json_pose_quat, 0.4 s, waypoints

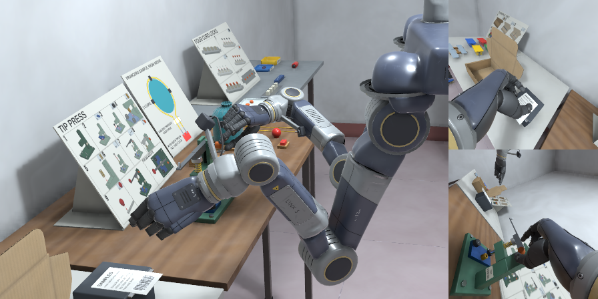R 550 -131 163, 63 51 -59, -1 77 64, 18, tips 16 24 124, 16 69 125, 6 43 71, -10 41 61, -22 39 55. L 491 412 211, 72 -33 -62, -42 -91 0, 19, tips 15 -23 125, 15 -71 125, 6 -44 74, -10 -40 66, -22 -39 60. Base. Camera -61 1361 714, 36 -87 -33, -93 -36 -6
{"right": {"position": [0.550, -0.131, 0.163], "rotation": [0.316, 0.108, 0.885, 0.324], "gripper": 0.018, "thumb": [0.016, 0.024, 0.124], "index": [0.016, 0.069, 0.125], "middle": [0.006, 0.043, 0.071], "ring": [-0.010, 0.041, 0.061], "little": [-0.022, 0.039, 0.055]}, "left": {"position": [0.491, 0.412, 0.211], "rotation": [0.094, 0.878, -0.193, 0.428], "gripper": 0.019, "thumb": [0.015, -0.023, 0.125], "index": [0.015, -0.071, 0.125], "middle": [0.006, -0.044, 0.074], "ring": [-0.010, -0.040, 0.066], "little": [-0.022, -0.039, 0.060]}, "base": [0.000, 0.000, 0.000]}

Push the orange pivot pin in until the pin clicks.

{"right": {"position": [0.540, -0.132, 0.163], "rotation": [0.316, 0.107, 0.885, 0.325], "gripper": 0.017, "thumb": [0.015, 0.024, 0.124], "index": [0.015, 0.069, 0.125], "middle": [0.006, 0.044, 0.073], "ring": [-0.010, 0.042, 0.065], "little": [-0.021, 0.039, 0.058]}, "left": {"index": [0.015, -0.070, 0.125], "ring": [-0.010, -0.041, 0.066], "little": [-0.021, -0.039, 0.060]}}
